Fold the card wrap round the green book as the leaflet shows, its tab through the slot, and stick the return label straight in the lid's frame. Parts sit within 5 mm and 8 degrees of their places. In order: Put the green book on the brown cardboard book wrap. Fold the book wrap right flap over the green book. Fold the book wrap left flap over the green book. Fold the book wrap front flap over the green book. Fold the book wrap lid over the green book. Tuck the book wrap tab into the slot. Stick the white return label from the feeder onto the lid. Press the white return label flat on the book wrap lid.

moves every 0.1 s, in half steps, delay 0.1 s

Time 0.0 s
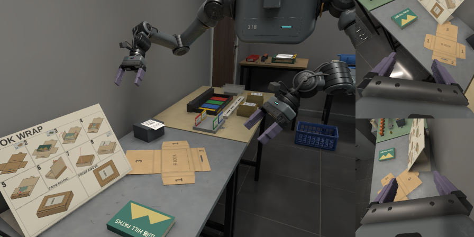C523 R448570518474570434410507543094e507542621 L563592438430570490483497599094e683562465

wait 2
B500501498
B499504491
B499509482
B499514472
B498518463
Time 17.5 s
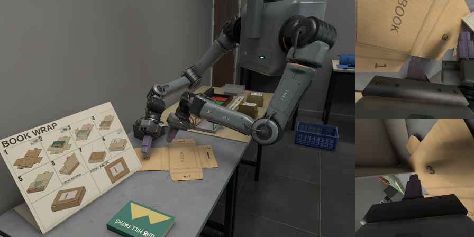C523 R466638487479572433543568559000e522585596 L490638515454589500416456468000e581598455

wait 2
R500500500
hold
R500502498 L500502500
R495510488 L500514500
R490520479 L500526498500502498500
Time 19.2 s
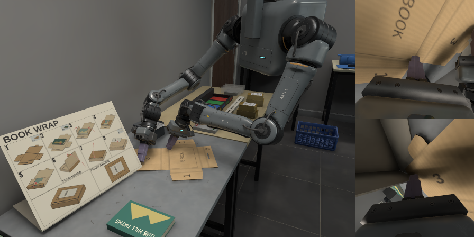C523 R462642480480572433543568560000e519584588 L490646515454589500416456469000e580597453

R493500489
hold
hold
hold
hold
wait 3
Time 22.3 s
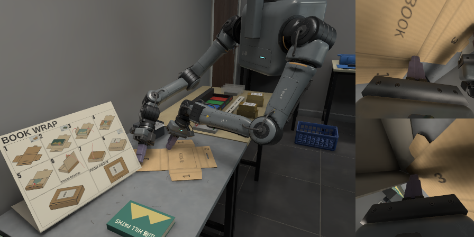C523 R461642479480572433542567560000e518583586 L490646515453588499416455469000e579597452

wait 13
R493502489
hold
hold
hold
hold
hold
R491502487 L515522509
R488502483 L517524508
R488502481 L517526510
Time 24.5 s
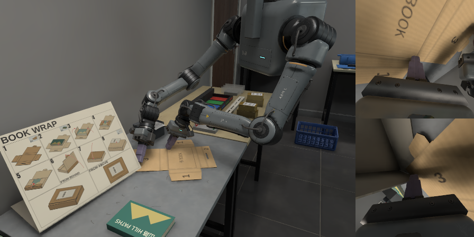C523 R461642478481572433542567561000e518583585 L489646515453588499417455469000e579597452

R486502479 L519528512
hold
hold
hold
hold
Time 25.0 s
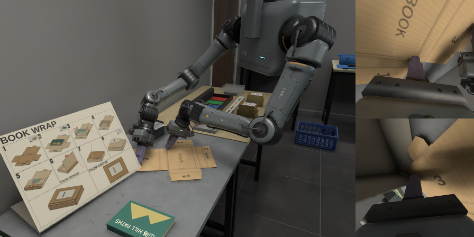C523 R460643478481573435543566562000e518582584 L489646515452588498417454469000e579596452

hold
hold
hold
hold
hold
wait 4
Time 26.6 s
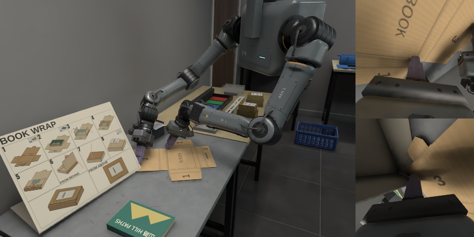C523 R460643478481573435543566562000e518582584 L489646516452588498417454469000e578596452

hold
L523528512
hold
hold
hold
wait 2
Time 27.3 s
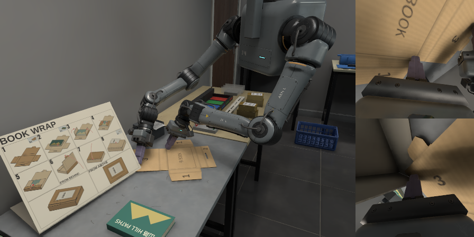C523 R460643478481573435543566562000e518582583 L489646516452588498417454469000e578596451

hold
hold
hold
hold
hold
hold
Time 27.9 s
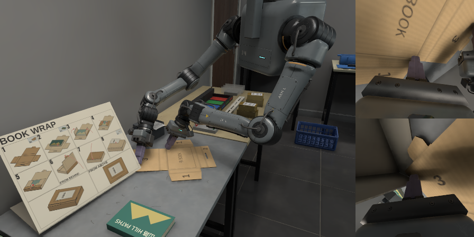C523 R460643478481573434543566562000e518582583 L489646516452587498417454469000e578596452

hold
hold
hold
hold
hold
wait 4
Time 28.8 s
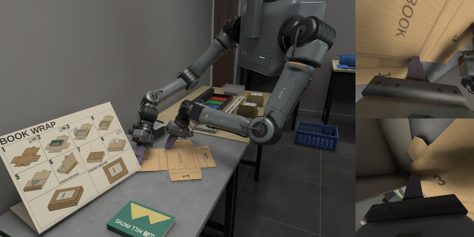C523 R460643478481573434543566562000e518582583 L489646516452587498417454469000e578596451

hold
hold
hold
hold
hold
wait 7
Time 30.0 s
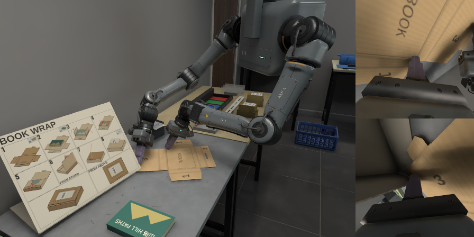C523 R460643478481573434543566561000e518582583 L488646516451587499417454469000e578596452

hold
hold
hold
hold
hold
hold
hold
hold
hold
L525528510
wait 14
R496494482
hold
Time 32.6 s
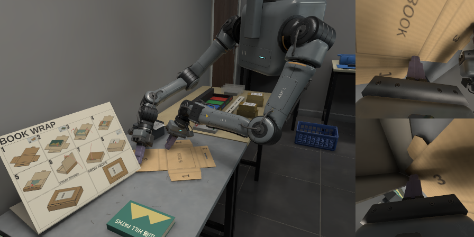C523 R460643478481573434543567561000e518582583 L488646516451587499417454469000e578596452

R496494482
hold
hold
hold
hold
hold
hold
R496494482
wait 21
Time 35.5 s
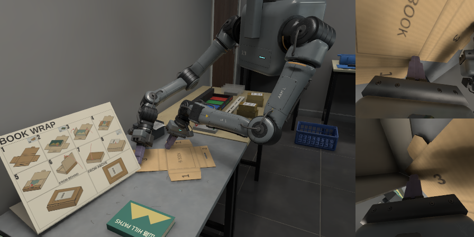C523 R459643477481573434543567561000e518582583 L488646516451587499417454469000e578596452

hold
hold
hold
hold
hold
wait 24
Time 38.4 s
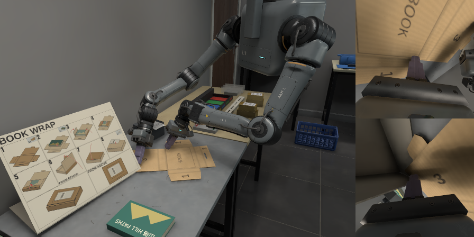C523 R459643477481573434543567561000e518582583 L488646516451587499417454469000e578596452

hold
hold
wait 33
L525528510
hold
hold
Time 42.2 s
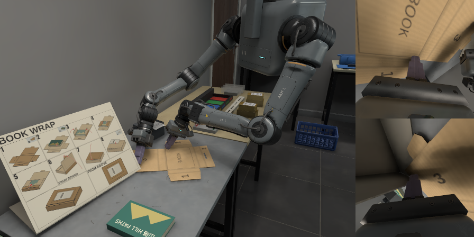C523 R459643477481573434543567561000e518582583 L488646516451587499417454469000e578596452

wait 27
L527528511
hold
hold
hold
hold
hold
hold
hold
hold
hold
hold
hold
hold
hold
hold
hold
hold
hold
hold
hold
hold
hold
hold
L525528512
hold
hold
hold
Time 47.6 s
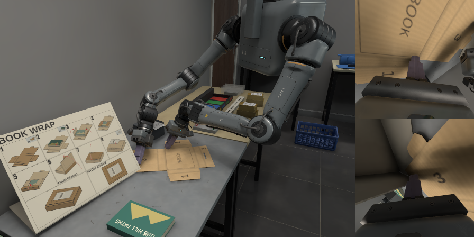C523 R459643477481573434542567561000e518582583 L488646517451587499417454469000e578596452

hold
hold
hold
hold
hold
hold
hold
hold
hold
hold
hold
hold
hold
hold
hold
L525526512
hold
hold
hold
hold
hold
hold
hold
hold
hold
L525526512
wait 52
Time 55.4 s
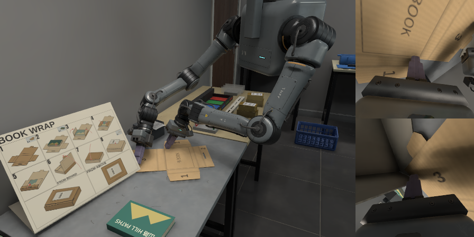C523 R459643477480572434542567561000e518582583 L488646517452587499417454469000e578596452

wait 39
L525526510
hold
hold
hold
hold
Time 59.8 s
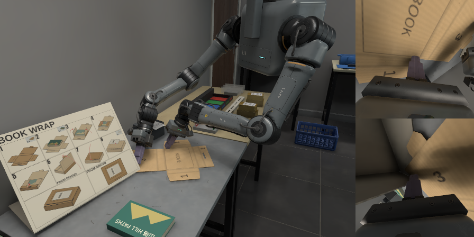C523 R459643477480572434542567561000e518582583 L488646517452587499417454469000e578596452

hold
hold
hold
hold
hold
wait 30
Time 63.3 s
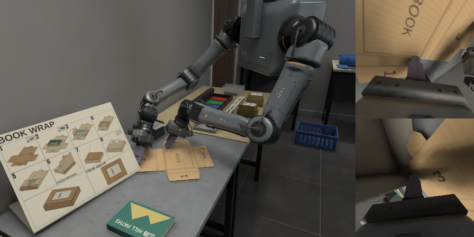C523 R459643476480572434542567561000e518582583 L488646517452588499417454469000e578596453

hold
hold
hold
hold
hold
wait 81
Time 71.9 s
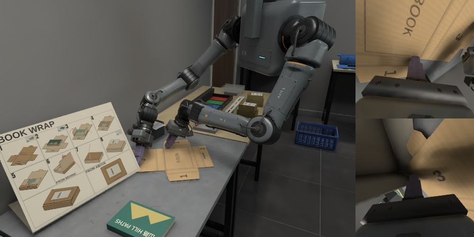C523 R459643476480572434542567561000e518582583 L488646517452588499417454469000e578596453

hold
hold
hold
hold
hold
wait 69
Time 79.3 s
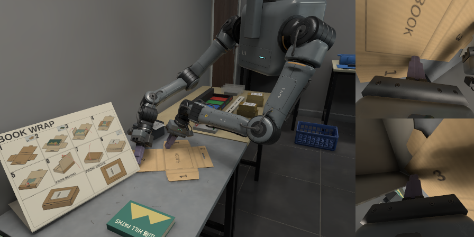C523 R459643476480572434542567561000e518582583 L488646517452588499417454469000e578596453

hold
hold
hold
hold
hold
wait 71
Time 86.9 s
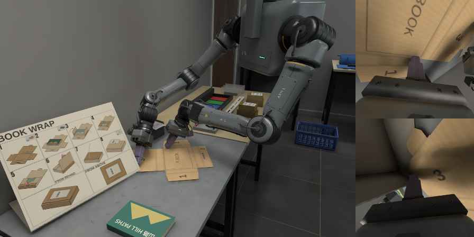C523 R459643476480572434542567561000e518582583 L488646517452588499417454469000e578596453

hold
hold
hold
hold
hold
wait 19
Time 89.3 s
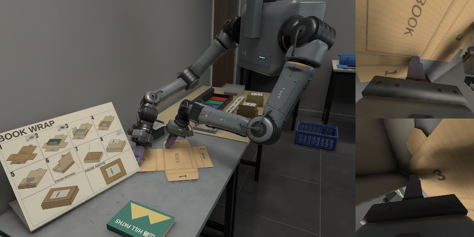C523 R459643476480572434542567561000e518582583 L488646517452588499417454469000e578596453

hold
hold
hold
hold
hold
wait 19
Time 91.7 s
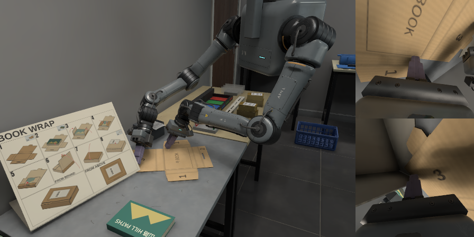C523 R459643476480572434542567561000e518582583 L488646517452588499417454469000e578596453

hold
hold
hold
hold
hold
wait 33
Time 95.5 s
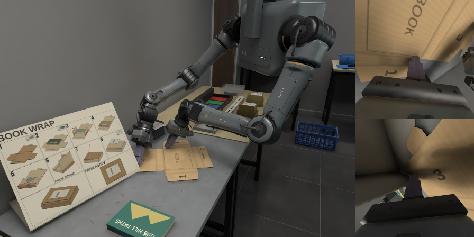C523 R459643476480572434542567561000e518582583 L488646517452588499417454469000e578596453

hold
hold
hold
hold
hold
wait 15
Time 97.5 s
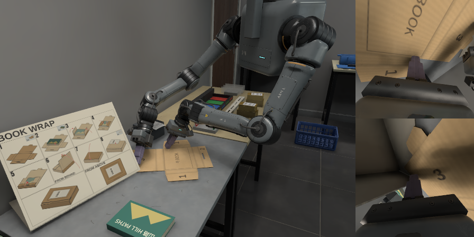C523 R459643476480572434542567561000e518582583 L488646517452588499417454469000e578596453

hold
hold
hold
hold
hold
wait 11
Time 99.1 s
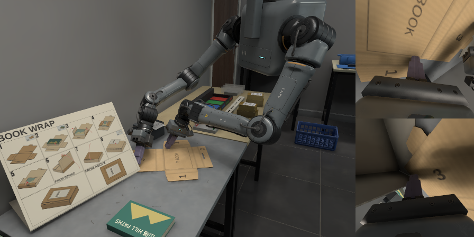C523 R459643476480572434542567561000e518582583 L488646517452588499417454469000e578596453

hold
hold
hold
hold
hold
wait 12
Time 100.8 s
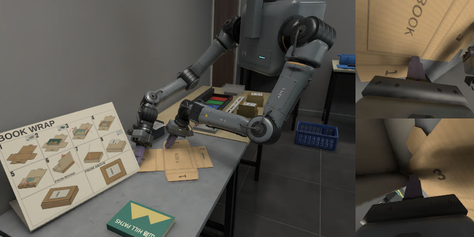C523 R459643476480572434542567561000e518582583 L488646517452588499417454469000e578596453

hold
hold
hold
hold
hold
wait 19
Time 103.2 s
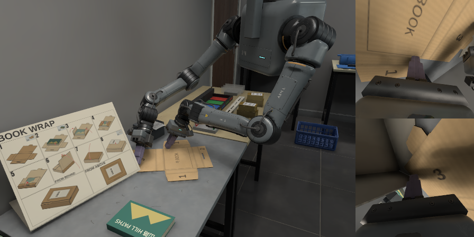C523 R459643476480572434542567561000e518582583 L488646517452588499417454469000e578596453

hold
hold
hold
hold
hold
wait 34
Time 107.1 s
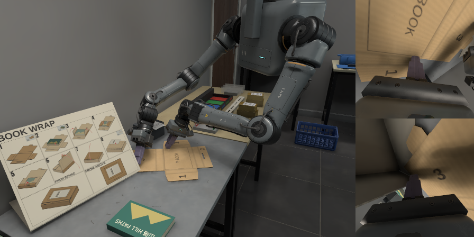C523 R459643476480572434542567561000e518582583 L489646517452588499417454469000e578596453

hold
hold
hold
hold
hold
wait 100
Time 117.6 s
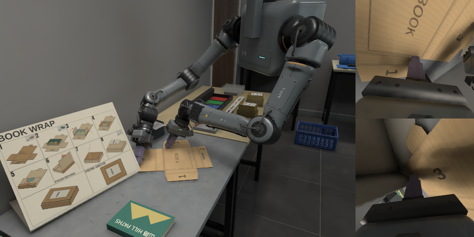C523 R459643476480572434542567561000e518582583 L489646518452588499417454469000e578596453

hold
hold
hold
hold
hold
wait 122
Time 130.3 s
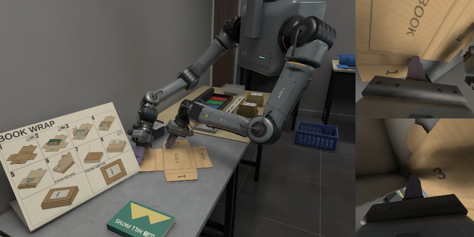C523 R459643476480572434542567561000e518582582 L489646518452588499417454469000e578596453

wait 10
R506498501
R513498509
R519498508
R521502506
R516504500
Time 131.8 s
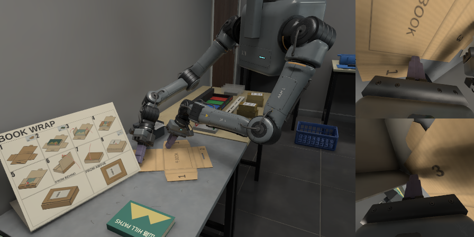C523 R461642477479571433542568560000e519584585 L489646518452588500417455469000e578597453

R507504493
R501502490
R501502492
R499502492
R497502490
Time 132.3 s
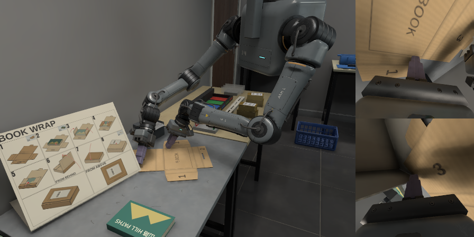C523 R461642475480572433542568560000e519583583 L489646518452588500417455469000e578597453

R497502490
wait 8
L519526506
hold
R497502490
hold
hold
hold
hold
L521526508
hold
hold
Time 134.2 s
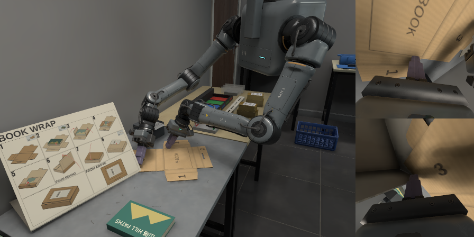C523 R461642475480572433542568560000e518583583 L489646518452588499417454469000e578596453

hold
hold
hold
R497502490
hold
L521526510
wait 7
R497502490
R497502488 L521526512
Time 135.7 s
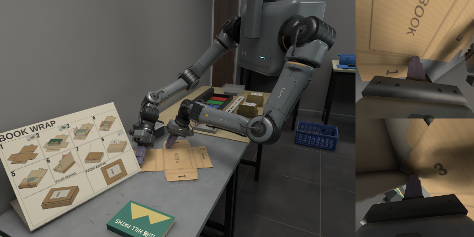C523 R461642475480572433542567560000e518583583 L489646518452588499417454469000e578596453

hold
L523526512
hold
hold
hold
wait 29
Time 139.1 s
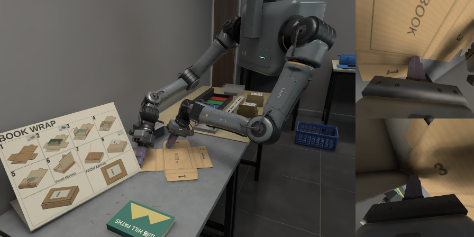C523 R461642475480572434543567561000e518583582 L489646518452588498417454469000e578596453

hold
hold
hold
hold
hold
hold
hold
hold
hold
hold
hold
hold
hold
hold
hold
hold
R497500488 L521526512
hold
hold
hold
hold
hold
hold
hold
hold
hold
hold
hold
hold
hold
hold
hold
hold
R495500488 L521526512
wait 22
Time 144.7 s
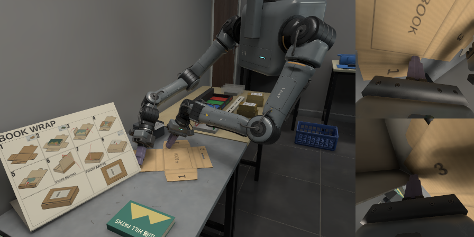C523 R461642475481572434542567561000e518582582 L489646519452588499417454469000e578596453

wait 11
L521526508
R495500488
hold
hold
hold
hold
L521526508
hold
hold
hold
hold
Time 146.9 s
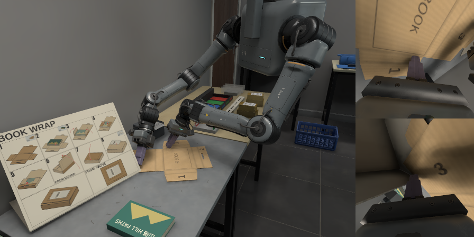C523 R461642474480572434542567561000e518582582 L490646519452588499417454469000e578596453

R497500490
hold
hold
hold
hold
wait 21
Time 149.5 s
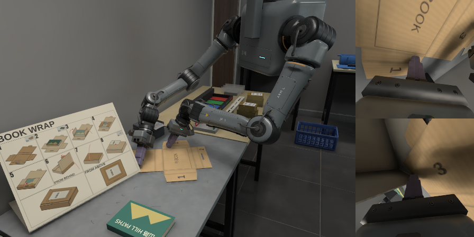C523 R461642474480572434542567560000e518582581 L490646519452588499417454469000e578596453

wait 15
R499500492
L521526508
hold
R499500492
hold
hold
hold
hold
R499500492
hold
hold
hold
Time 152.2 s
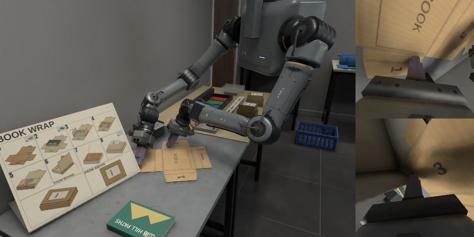C523 R460642473480572434542567560000e518582581 L490646519452588499417454469000e578596453

hold
hold
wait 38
R499498492 L519526508
L521526508
hold
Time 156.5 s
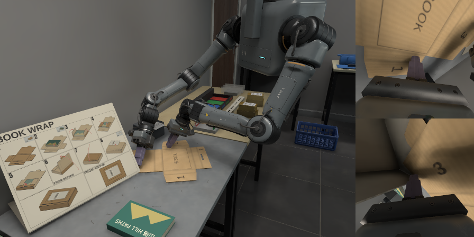C523 R460642473480572434543567560000e518582581 L490646519452588499417454469000e578596454

R499500492
hold
hold
hold
hold
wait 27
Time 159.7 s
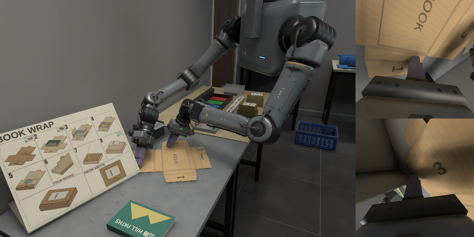C523 R460642473480572434542567560000e518582580 L490646519452588499417454469000e578596453

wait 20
R499498492 L519526508
hold
R497498490 L519526510
hold
hold
hold
hold
hold
hold
hold
hold
hold
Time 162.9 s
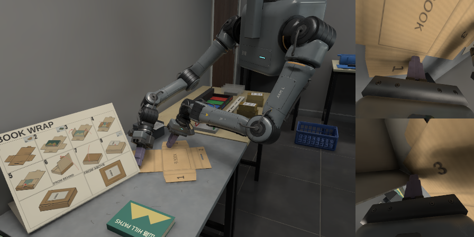C523 R460642473480572434542567561000e518582580 L490646520452588499417454469000e577596454

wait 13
L521526508
hold
hold
L521526508501502494500
hold
hold
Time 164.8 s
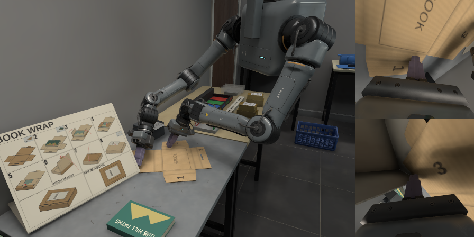C523 R460643473480572434542567561000e518582580 L490646520452588499417454469000e577596453

hold
hold
hold
hold
hold
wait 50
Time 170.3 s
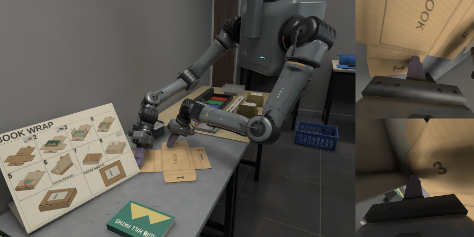C523 R460643473480572434542567561000e518582580 L490646520452588499417454469000e578596454

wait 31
R501498494
hold
hold
hold
hold
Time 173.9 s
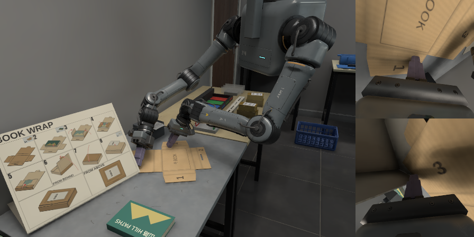C523 R460643473480572434543567560000e518582580 L490646520452588499417454469000e578596454

hold
hold
hold
hold
hold
hold
hold
hold
hold
hold
hold
hold
hold
hold
hold
hold
R499498492
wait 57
R501498492
hold
hold
hold
hold
hold
hold
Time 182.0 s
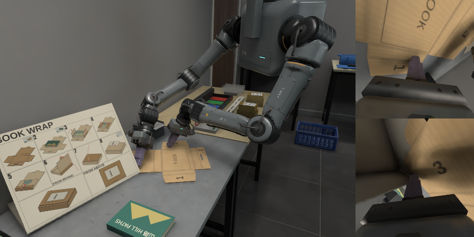C523 R460643472480572434543567560000e518582580 L490646520452588499417454469000e578596454

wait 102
L519526506
hold
R501498494
hold
hold
hold
hold
hold
hold
hold
hold
hold
hold
hold
hold
hold
hold
hold
hold
hold
hold
hold
hold
hold
hold
hold
hold
hold
hold
hold
hold
hold
hold
hold
hold
hold
hold
hold
hold
hold
hold
hold
hold
hold
hold
hold
hold
hold
hold
hold
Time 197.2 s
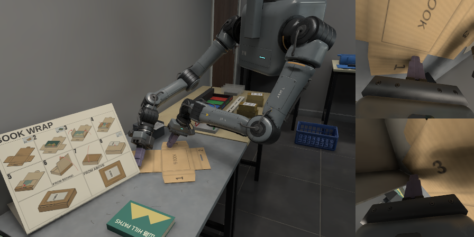C523 R460643472480572434542567560000e518582580 L490646520452588499417454469000e578596454

hold
hold
hold
hold
hold
hold
R501498492
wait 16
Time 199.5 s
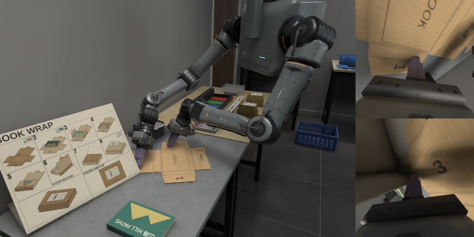C523 R460643472480572434543567560000e518582579 L490646520452588499417454469000e578596454

hold
hold
hold
hold
hold
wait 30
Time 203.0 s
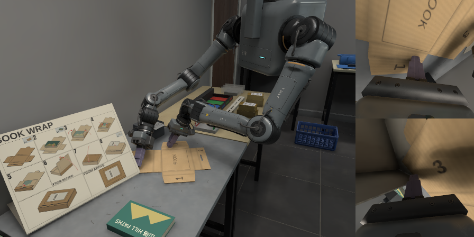C523 R460643472480572434543567560000e518582579 L490646520452588499417454469000e578596454

hold
hold
hold
hold
hold
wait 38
